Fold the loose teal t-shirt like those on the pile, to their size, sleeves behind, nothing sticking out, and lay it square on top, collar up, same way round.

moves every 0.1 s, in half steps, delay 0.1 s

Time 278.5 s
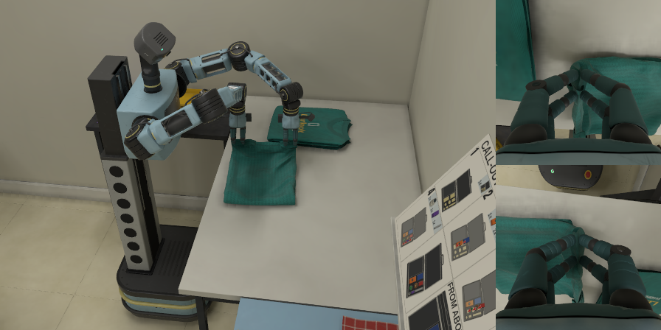C537 R480795677500600500505500600001t519490629i519508628m481508629r481491629e461713608 L532795673500600500494500400001t519510629i519493628m481491629r481510629e483730732

R499554513e504510531 L499552513
R498548511501502497500e501506531 L498548511
R498542508e502508525 L498542508
R498532504e502508518 L496534505
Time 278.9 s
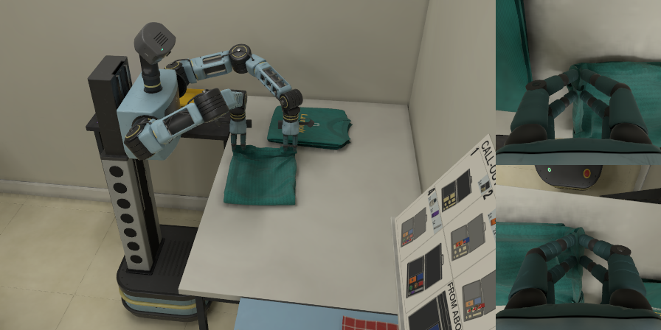C537 R481804679500600500505500600001t519490629i519508628m481508629r481491629e462715613 L532804675500600500494500400001t519510629i519493628m481491629r481510629e484733733

R498524501e503508512 L497524502
R498514501e503506508 L498514501
R498508501e502504503
Re501502502
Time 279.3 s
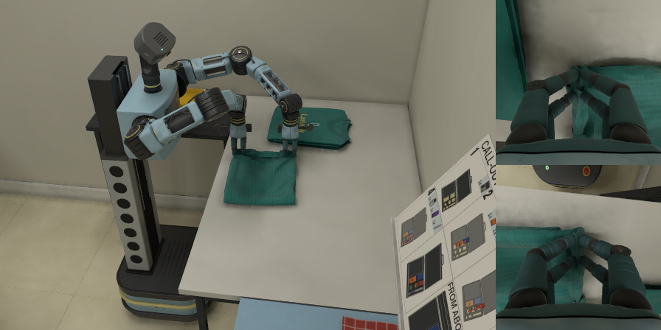C537 R481808680501600500505500600001t519490629i519508628m481508629r481491629e462716616 L532808676500600500494500400001t519510629i519493628m481491629r481510629e484735734

hold
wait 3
R498498497
L497500499
hold
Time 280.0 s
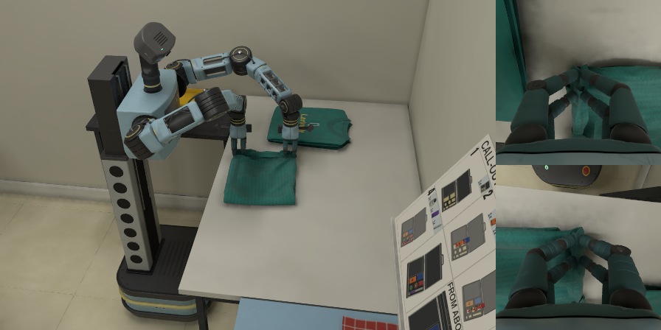C537 R481809680501600500505500600001t519490629i519508628m481508629r481491629e462716616 L532809676500600500494500400001t519510629i519493628m481491629r481510629e484736734

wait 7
Ri500470480m500469479r500531480 Li500529480r500467478
Rt500518490i500473483m500472482r500528483 Lt500482490i500526483m500528482r500471481
Rt500513494i500480489m500479489r500521489 Lt500487494i500519490m500522489r500477488
Rt500511495i500483491m500482491r500518491 L498498501t500489495i500516492m500519491r500480490
R498498501501500502500t500507497i500488495m500487494r500512494 Lt500493497i500511495m500513494r500486493
Rt500498500i500501500m500500499r500500499 Lt500502500i500498500m500500499r500499498
Rt500492502i500510503m500509502r500491502 Lt500508502i500490502m500491501r500508501
Rt500490502i500513502m500512502r500489502 L497498499t500510502i500487503m500488502r500510502
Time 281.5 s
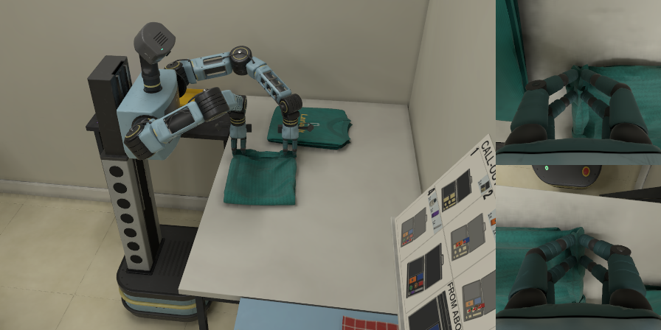C537 R481809680500600500505500600003t519489629i519508629m481509629r481490629e462716616 L532809677500600500494500400003t519511629i519492629m481491629r481511630e484735734

R498498501t500489502i500514502m500513502r500487502 Lt500510502i500487502m500486502r500512502
Rt500494501i500508501m500508501r500492501 L498496501498500501500m500491501r500512501
Rt500496500i500506500m500506500r500494500 Lt500505500i500494500r500507500
Rt500496500i500505500m500505500r500495500 Lt500505500i500495500m500496500r500505500
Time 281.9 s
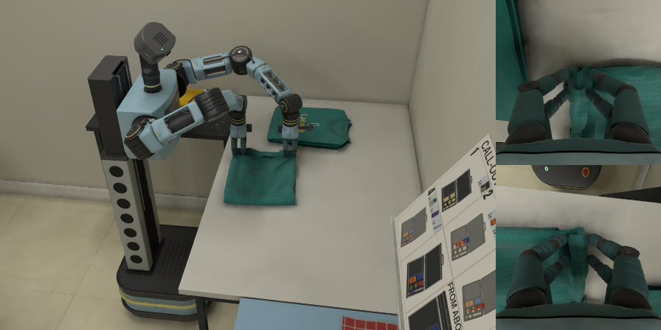C537 R481809680500600500505500600028t519477632i519522631m481522631r481478631e462716616 L532808677500600500494500400027t519522631i519479631m481478631r481522631e484735734

R498496501t500496500i500505500m500504500r500496500 Li500496500m500496500
Rt500495500i500505500m500505500r500495500 Lt500505500i500494500m500495500r500504500
Rt500496500i500504500m500504500r500496500 L498498501m500496500
R497496499 L498496501
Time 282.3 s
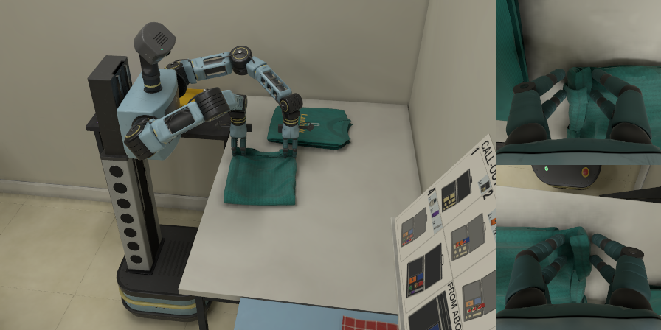C537 R481808681500600500505500600038t519473631i519527631m481527631r481473631e462716616 L532808677500600499494499400038t519527631i519473631m481473631r481527631e484735735

R497490499 L498488501
R497480499 L497478499
R497468499 L497466499
R496456498 L496456498
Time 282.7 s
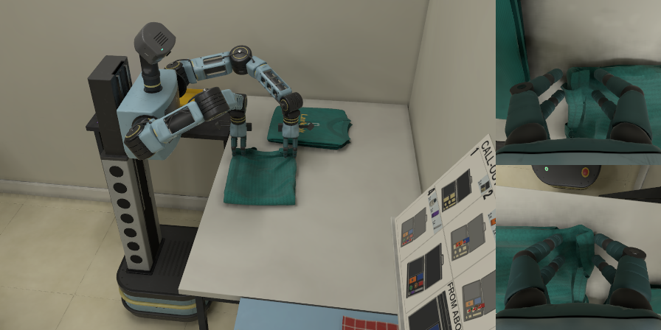C537 R481807681500600500505500600043t519470631i519529631m481529631r481471631e462715616 L532807677500600499494499400043t519530631i519470631m481471631r481529631e484735735

R498450497 L496450498
R498448494 L498448497
R498448494 L497448495501500502500
R499450491 L499450491
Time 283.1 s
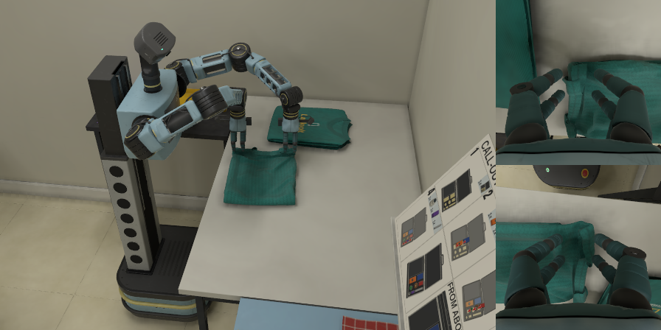C537 R480800680500600500505500600043t519470631i519529631m481529631r481471631e460712614 L532800677500600499494499400043t519530631i519470631m481471631r481530631e483732735

R499456491 L499456491
R499464491 L499464491e497482485
L498476494
R498488497 L498486497
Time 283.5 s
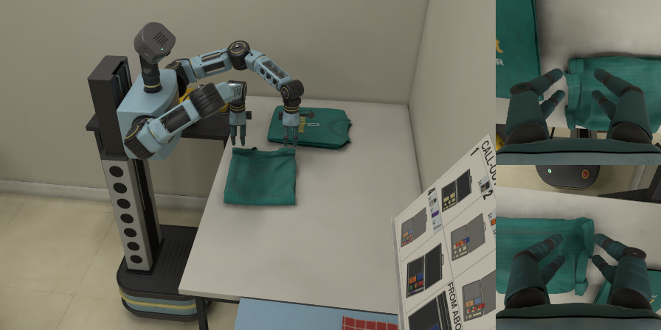C537 R481793679500600500505500600043t519470631i519529631m481529631r481471631e458709611 L532793676499600500494499400043t519530631i519470631m481471631r481530631e483729734

hold
hold
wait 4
L498498497
hold
